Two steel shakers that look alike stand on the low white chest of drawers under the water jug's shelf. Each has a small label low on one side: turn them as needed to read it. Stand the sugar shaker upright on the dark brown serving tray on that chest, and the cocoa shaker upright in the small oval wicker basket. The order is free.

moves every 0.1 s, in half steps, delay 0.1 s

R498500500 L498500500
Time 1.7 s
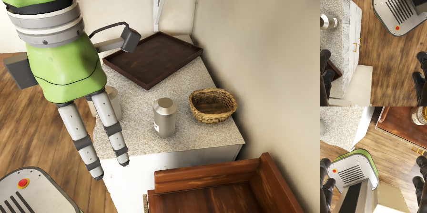C545 R474558299500600501553501415126t518426647i518574647m482574647r482426647e403516276 L404532358503600498403503476126t518574647i518426647m482426647r482574647e334499338

R500504500 L498504500
R500514500e500514500 L498514500e500516500
R498528498e500530500 L500528498e500530500
R498542500e498542500 L500542498e500542500
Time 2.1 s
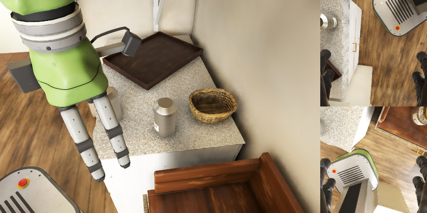C545 R474563299500600501553501415126t518426647i518574647m482574647r482426647e403520276 L404537358503600498403503476126t518574647i518426647m482426647r482574647e334502338

R498552500e498548500 L498552500e500550500
R498552500e498548500 L498552500e498552500
R500546500e500546500 L500546500e500548500
R500544500e500544500 L498544500e500546500
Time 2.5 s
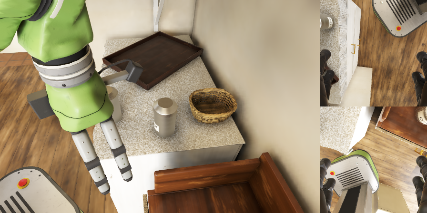C545 R474574299500600501553501415126t518426647i518574647m482574647r482426647e403530276 L404547358503600498403503476126t518574647i518426647m482426647r482574647e334513338

R498542498e500544500 L498542500e500544500
R498540498e500544500 L498542500e500542500
R498540500e500544500 L498542498e500542500
R498542500e500544500 L498544498e500544500
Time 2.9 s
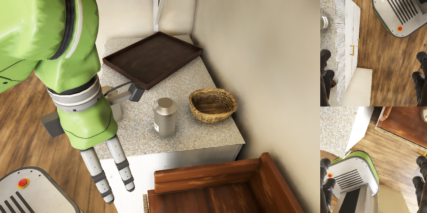C545 R474582299500600501553501415126t518426647i518574647m482574647r482426647e403539276 L404556358503600498403503476126t518574647i518426647m482426647r482574647e334523338

R498538500e500542500 L500538500e500540500
R500528500e502536500 L500528500e502532502
R500514500e502522500 L498514500e500518502
L498504500e498506500
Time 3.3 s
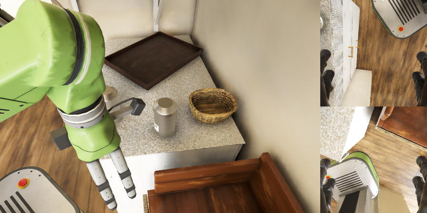C545 R474588299501600501553501415126t518426647i518574647m482574647r482426647e403546276 L404562358503600498403503476126t518574647i518426647m482426647r482574647e334529338

Le500500500
hold
hold
R499496514504500494500t500501500i500499500m500499500r500501500
R503492532507498488500t500507500i500494500m500494500r500506500
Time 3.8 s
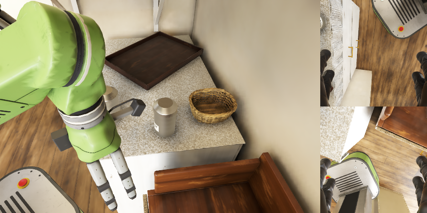C545 R474588299501600502553501415126t518426647i518574647m482574647r482426647e402547276 L404562358503600498403503476126t518574647i518426647m482426647r482574647e334529338

R506488550511498482500t500512500i500488500m500488500r500512500
R509484564515498477500t500511500i500489500m500489500r500511500
R515482573519498473500t500505501i500498501m500498501r500502501
R523480575521498469500t500508502i500486503m500486503r500514503
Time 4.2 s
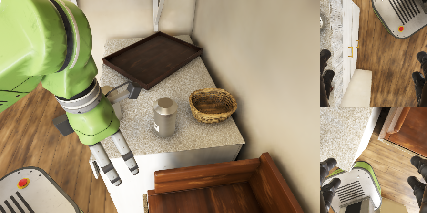C545 R476585311515598510554500416108t518438647i518562647m482562647r482438647e401550274 L404562358503600498403503476126t518574647i518426647m482426647r482574647e334529338

R531480576521496469500t500498499i500497499m500497499r500503499
R537480572521496469500t500499499i500499499m500499499r500501499
R545478568521498469500t500498499
R551480564521498469500t500511501i500488501m500488501r500512501
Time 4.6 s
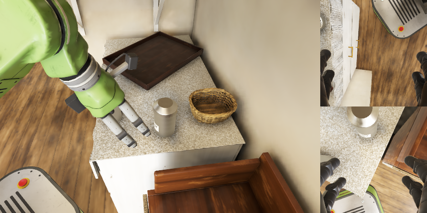C545 R485581329538589526556500417105t518438647i518560647m482560647r482440647e402553272 L404562358503600498403503476126t518574647i518426647m482426647r482574647e334529338

R553482557519496471500t500502499i500500499m500500499r500500499
R552484546519496473500t500506500i500492500m500492500r500508500
R542486534515498477500t500495499i500507499m500507499r500493499
R531490521511498482500
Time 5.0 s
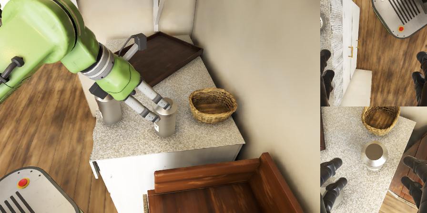C545 R496577340552577537558500419094t518444647i518554647m482554647r482446647e405555274 L404562358503600498403503476126t518574647i518426647m482426647r482574647e334529338

R518494511
Ri500502499m500502499r500498499
hold
hold
